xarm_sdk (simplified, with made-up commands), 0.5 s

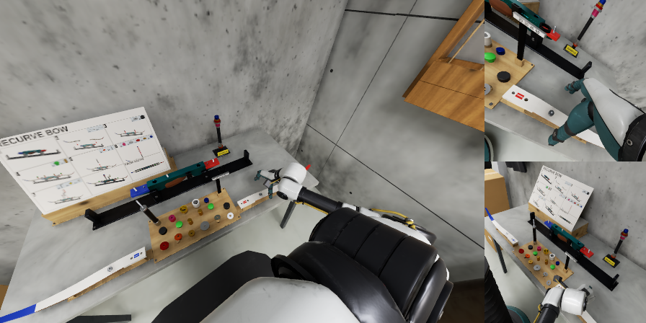R 363 -384 99, 2 14 -99, 100 -10 1, 96, tips 15 -12 123, 23 106 124, 6 106 125, -10 40 66, -21 39 60. Base. Head -34 47. Camera 56 -51 756, 56 -38 -73, -57 -82 0
arm.set_servo_cartesian([362.6, -383.6, 98.9, 179.6, -8.1, 84.5])
arm.set_gripper_position(850)
arm.move_thumb(15.1, -12.3, 123.0)
arm.move_index(23.3, 105.5, 124.3)
arm.move_middle(6.1, 106.3, 125.3)
arm.move_ring(-9.9, 40.5, 66.4)
arm.move_little(-21.5, 38.6, 60.3)
base.move(0.0, 0.0, 0.0)
head.move(-34.4, 47.0)

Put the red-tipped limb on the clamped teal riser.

arm.set_servo_cartesian([361.0, -391.6, 87.7, 180.0, -8.4, 83.9])
arm.set_gripper_position(648)
arm.move_thumb(15.2, 3.5, 124.3)
arm.move_index(23.7, 87.9, 125.7)
arm.move_middle(6.1, 90.7, 125.3)
arm.move_ring(-9.9, 40.6, 66.4)
arm.move_little(-21.3, 38.6, 60.2)
base.move(0.1, -0.1, 0.0)
